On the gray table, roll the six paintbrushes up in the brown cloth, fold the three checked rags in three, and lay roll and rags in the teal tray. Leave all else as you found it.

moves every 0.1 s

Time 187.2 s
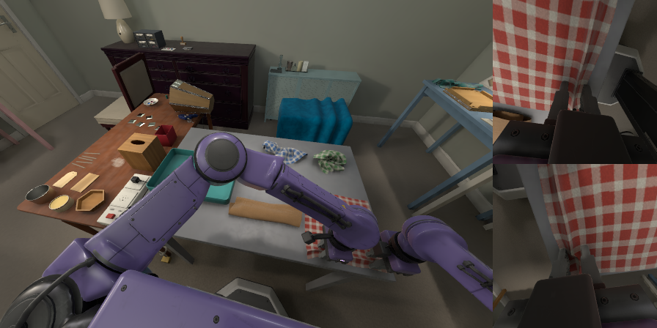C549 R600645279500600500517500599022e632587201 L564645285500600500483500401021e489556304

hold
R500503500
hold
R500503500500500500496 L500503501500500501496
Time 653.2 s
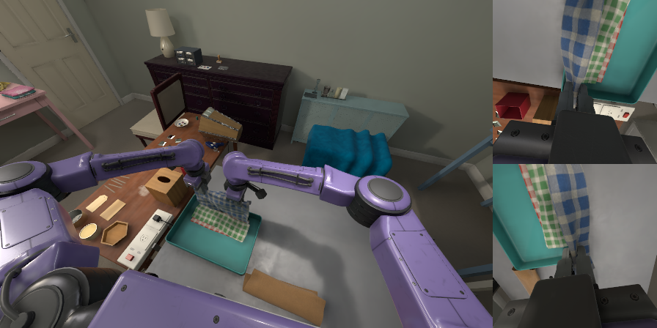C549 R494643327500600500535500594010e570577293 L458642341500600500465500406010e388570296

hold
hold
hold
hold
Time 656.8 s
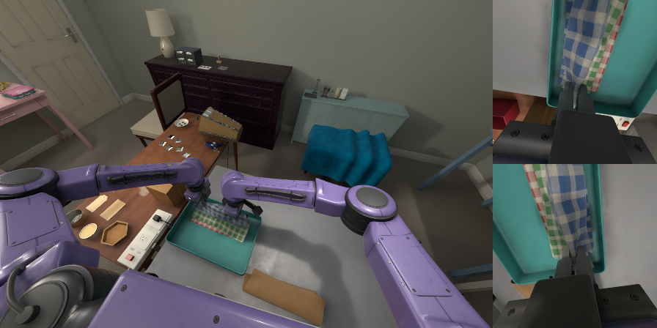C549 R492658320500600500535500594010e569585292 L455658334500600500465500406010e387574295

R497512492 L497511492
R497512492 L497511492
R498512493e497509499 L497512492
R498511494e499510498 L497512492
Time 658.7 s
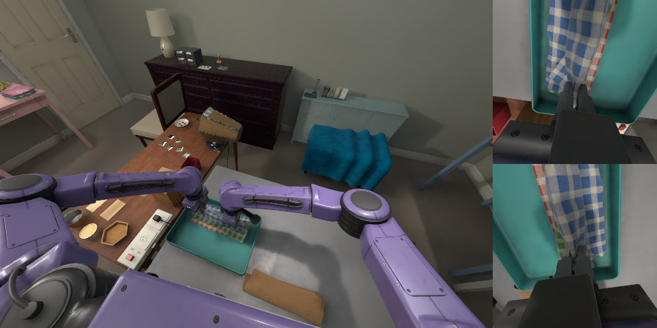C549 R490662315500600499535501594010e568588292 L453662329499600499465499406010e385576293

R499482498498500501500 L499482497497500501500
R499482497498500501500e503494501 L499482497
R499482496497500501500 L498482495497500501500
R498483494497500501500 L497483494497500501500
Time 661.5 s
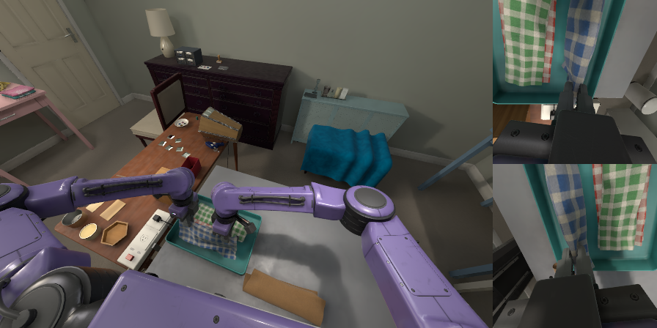C549 R483653297493598480534521592010e569586292 L446653311493598479466478408010e380574285

R505512513503500499500 L505512513503500499500
R505513513503500499500 L505512513503500499500
R505513513503500499500 L505512514503500499500
R505513513504500499500 L505513513504500499500
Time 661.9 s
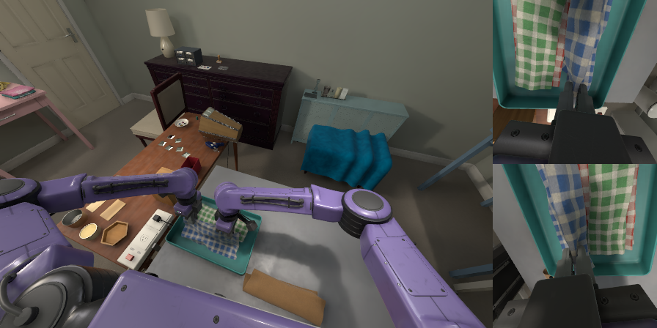C549 R485658303494598484534517592010e569588292 L449658316494598483466482408010e382574289

R505512514504500499500 L505513513504500498500
R506512514504500499500 L506512513504500498500
R505512513504500499500e499507499 L506512514504500498500e506506505
R505512513504500498500e499507498 L505512514504500499500
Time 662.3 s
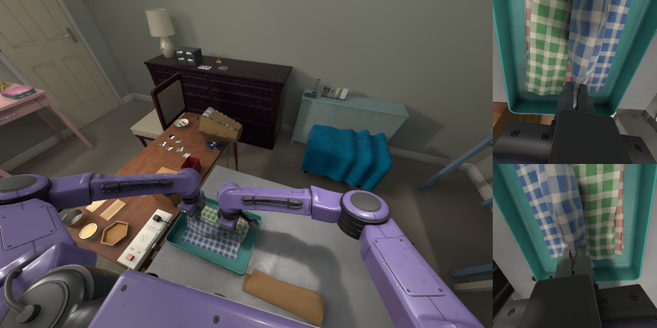C549 R487663308495599488534513593010e568589291 L450663321496599488466487407010e385575292

R505512513504500498500 L505512514504500499500
R505512514504500498500 L505512514504500498500
R505512514504500499500 L505512513504500498500
R505512513504500499500 L505512512504500498500
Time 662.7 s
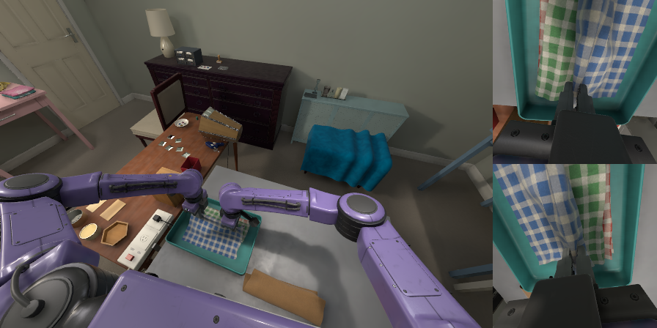C549 R489667312498600493535508593010e567592291 L452667326497600492465491407010e387577294

R505512511505500499500 L505511511505500498500
R504511509505500498500 L504510509505500498500
R503509506505500498500 L503509506505500498500
R502506504 L501507505504500499500
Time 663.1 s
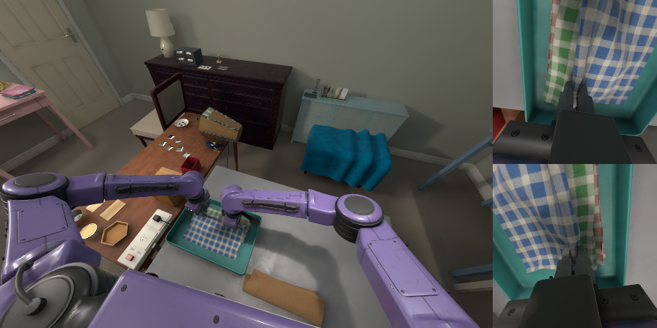C549 R490671316499600498535502594010e567592291 L453671329499600497465497406010e388578296

R501504502502500499500
hold
hold
hold
hold
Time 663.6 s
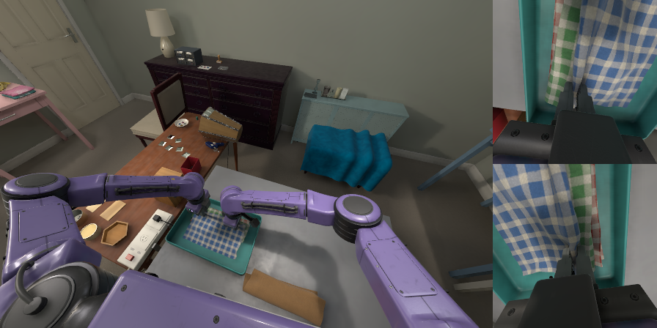C549 R490672316500600500535500594010e566592291 L454672330500600500465500406010e388578296

R500499500500500500490 L501500500500500500490
hold
hold
L500499500
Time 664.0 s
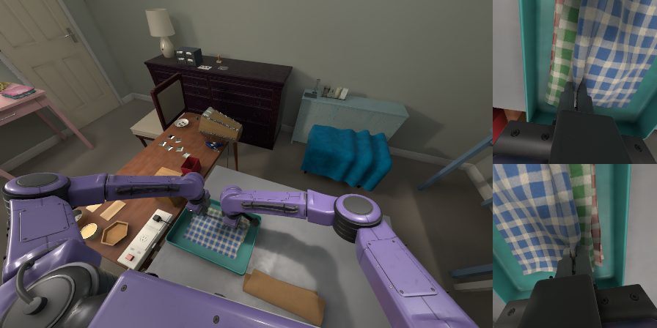C549 R490672316500600500535500594009e566592291 L454672330500600499465499406009e388578296

R500500500500500500509 L500499499501500500509
R500499500
R500498500500500501510 L500498500501500500508
R500496499e502502500 L500496500
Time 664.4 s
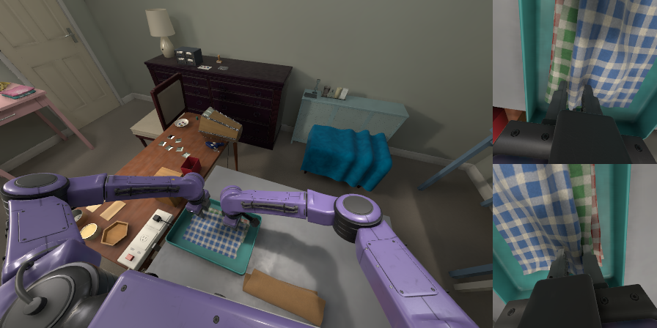C549 R490672316500600500535500594026e566592291 L454672330500600500465500406026e388578296

R500493499 L500492499
R499486497 L499485498
R499479496 L498479495
R497479489 L494479490
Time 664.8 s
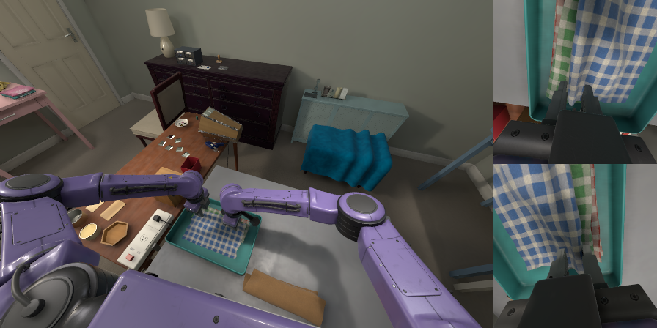C549 R490668316499600500535500594026e568590291 L453668330500600501465501406026e386577294

R496484482e503491502 L491484483
R496492475e501497501 L488493478
R495499472e501500500 L486500476
R495503471e499500500 L486504475
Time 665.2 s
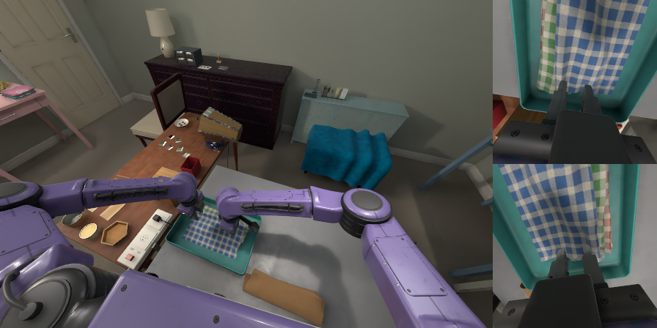C549 R489663310499600500535500594026e569588292 L450663324500600501465501406026e381576287

R495505471e498501500 L485505474
R495505471e497501500 L485505474
R495506471e497505499 L486507475
R495512476 L488512478
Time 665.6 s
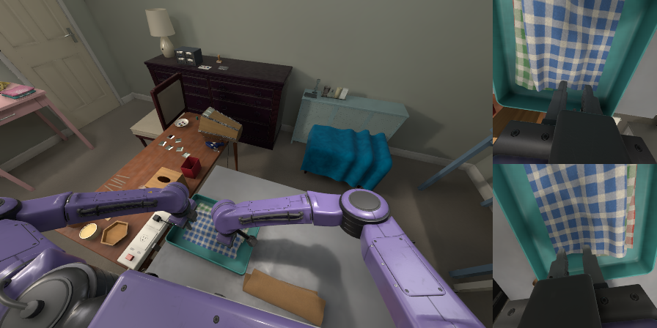C549 R487665298500600500535500594026e568588292 L445665314500600501465501406026e377576278

R496518481 L491518483
R497521488 L494521489
R498520493 L496521493
R499517496 L498516496
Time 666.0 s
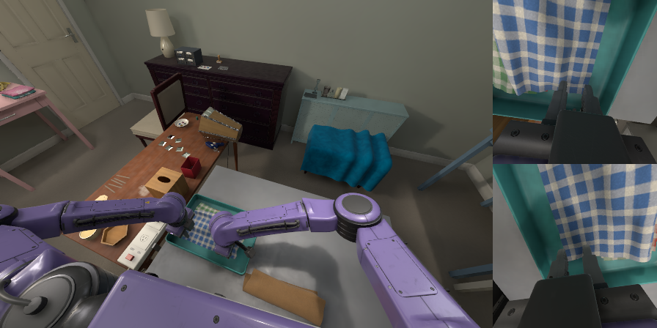C549 R486672293500600500535500594026e566592291 L442672309500600501465501406026e376577276

R499513497 L499513497
R500510498e499508498 L500510499
R500509499e499508498 L500509499
R500508500e499507498 L500507500
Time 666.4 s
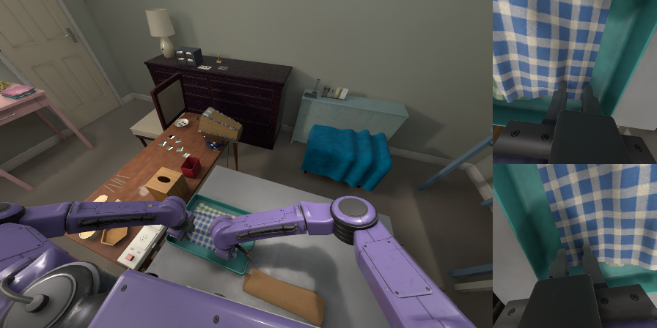C549 R485676292500600500535500594026e565594290 L442676308500600501465500406026e376578278

R500506500 L500506500
R500504500 L500505500
R500503500
hold
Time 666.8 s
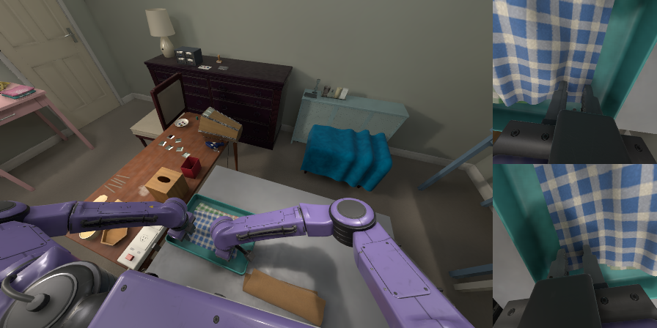C549 R485678292500600500535500594026e565596290 L442678308500600501465500406026e377578279

L500500500500501499497
L500500500500501499496
R500500500500500500497
R500500500500500500496 L500500500500500500503
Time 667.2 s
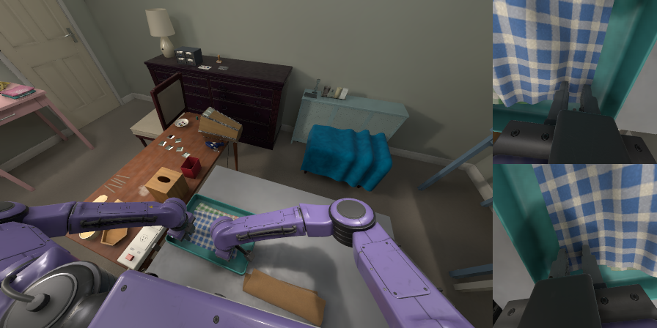C549 R485678292500600500535500594024e565596290 L442678308501600501465501407022e377578278

hold
R501500500500500500503
hold
hold
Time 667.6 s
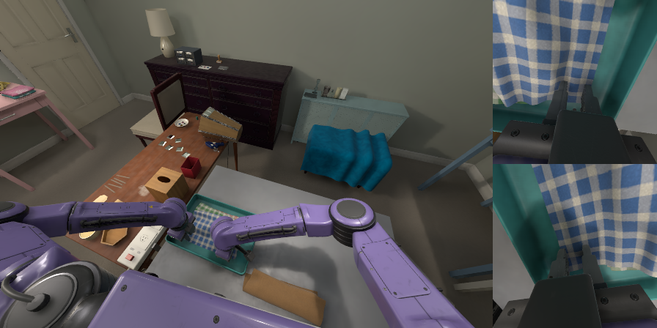C549 R485678292500600500535500594025e565596290 L442678308501600500465501406025e377578278

hold
R500500500
R500501500 L501501500
L501502500
R500502500 L500503500
L500503500
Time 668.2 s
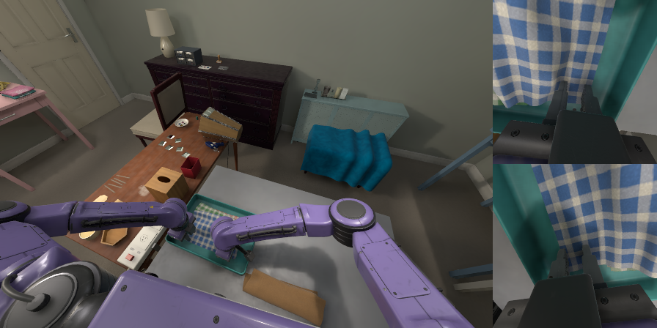C549 R485678292500600500535500594025e565596290 L442678308501600501465501406025e377578279

L500504500
R500502500500500500494 L500504500500500500494
L500503500
hold
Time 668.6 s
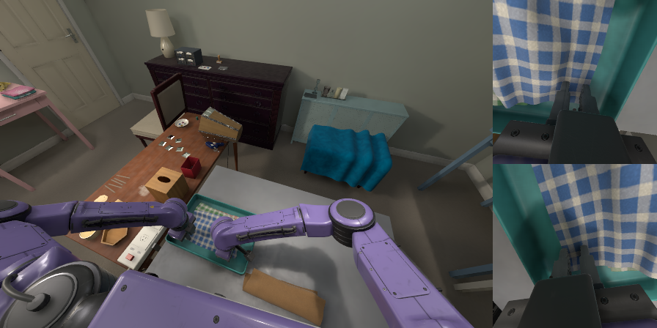C549 R485679293499600500535500594019e565596290 L442679309500600501465501407019e377579279

hold
R500502500500500500496 L500502500500500500496
hold
R500502500500500500496 L500503501500500500496
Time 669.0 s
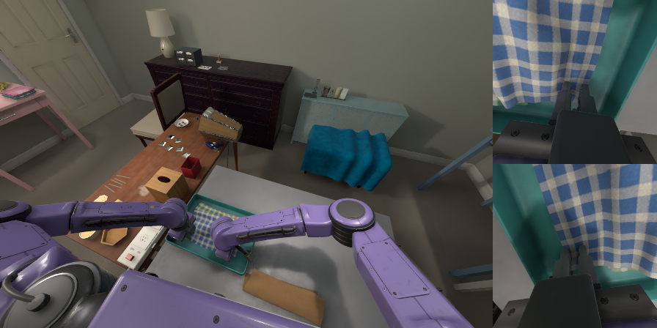C549 R485678292499600500535500594012e565596290 L442679308500600500464500407011e377579279

hold
R500502500500500500497 L500502501500500500497
hold
R500502501500500500497 L499503501500500500497
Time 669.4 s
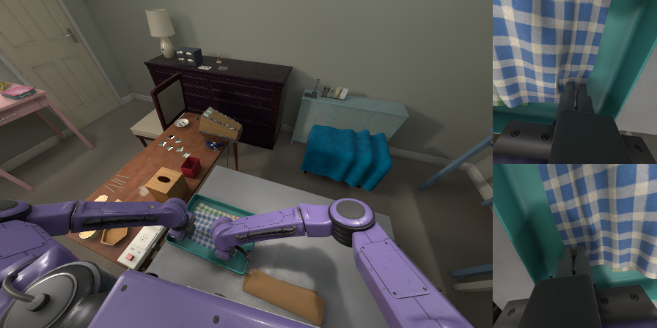C549 R485678292499600500535500594000e565596290 L442679309500600500464500407002e377579280

hold
hold
hold
hold
hold
R501503501
hold
R501502501
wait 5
R500503501
hold
hold
R501502501
hold
hold
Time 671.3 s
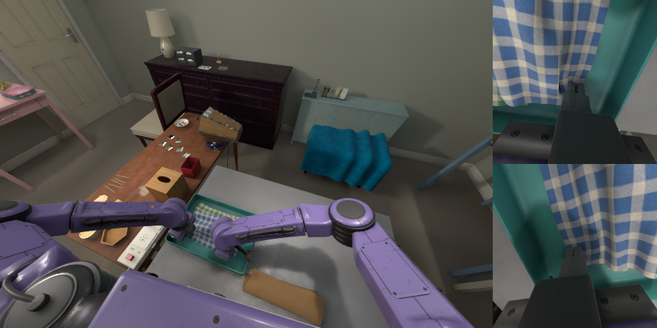C549 R485678292499600500535500594000e565596290 L442679309500600500464501407002e377579280

hold
hold
R500503501
hold
hold
L499504500
R501502501
L499503500
hold
hold
R500503501
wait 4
R500502501
hold
hold
hold
R501503500
hold
hold
L500504500
hold
L499503500
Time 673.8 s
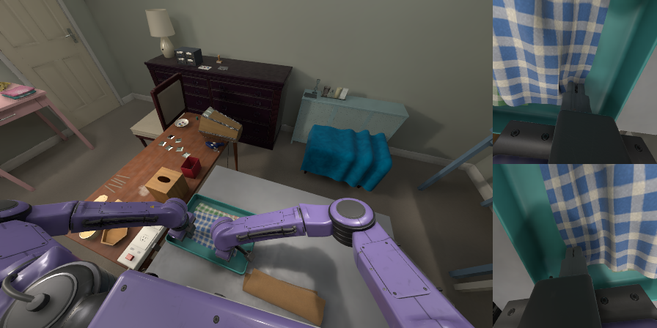C549 R485678292499600500535500594000e565596290 L442679309500600501464501407002e377578280

hold
hold
hold
R500502501
hold
R500503501
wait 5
R501501501
R501499501500501499507
R501497502
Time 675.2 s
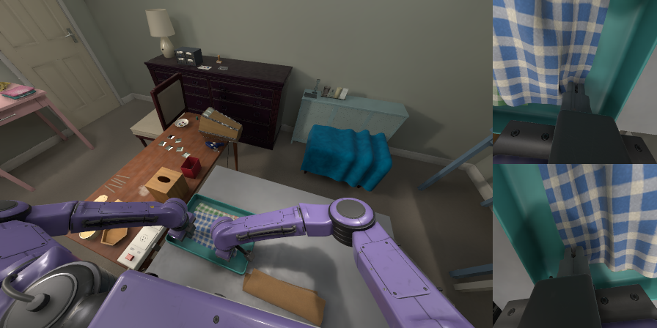C549 R485678292500600500535500594005e565595290 L442679309500600501464501407002e377578279

R500494502500500499510
R500494504
R501495505500500500509
R501497506
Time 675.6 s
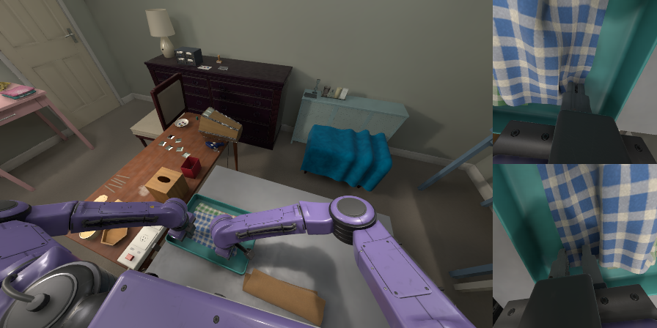C549 R486676294500600500535500594024e565594291 L442679309500600501464501407002e377578279

R501498506499500500505
R501498506
R501499506500500500503
R501499504
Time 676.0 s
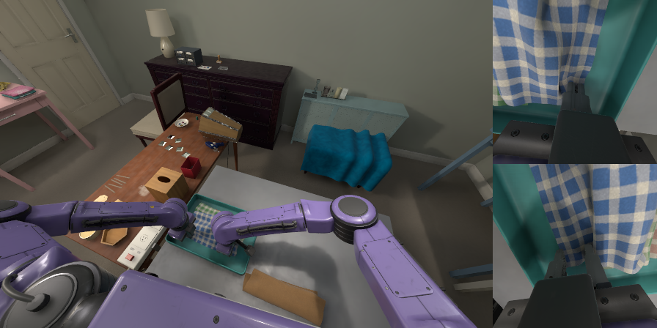C549 R486676296500600500535500594032e565593291 L442679309500600500464500407002e377578279

R500500503
R500503502
R500506501
R500507500
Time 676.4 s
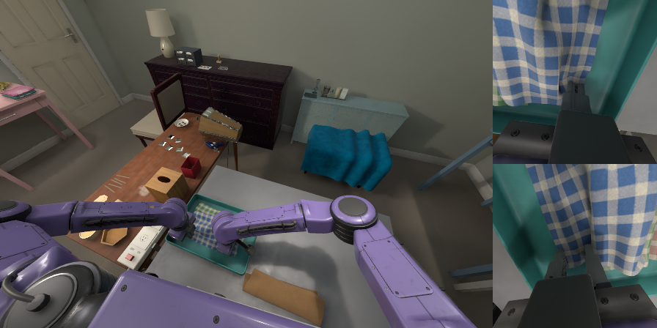C549 R486677296500600500535500594032e565593291 L442679309500600500464500407002e377578279

R500507500e500506498
R500505500e500506498
R500504500
hold
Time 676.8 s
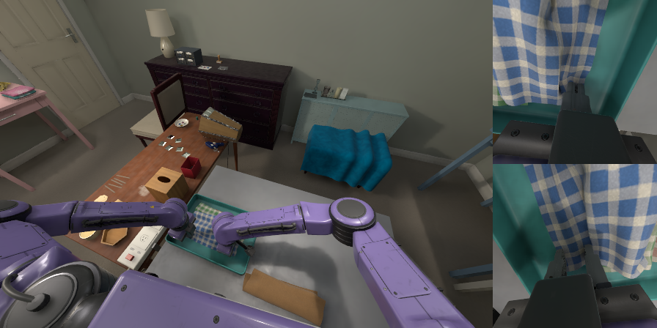C549 R486678296500600500535500594032e565595290 L442679309500600501464501407002e377579279

hold
hold
R500502500
hold
R500503500
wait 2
R500502500499500500495
hold
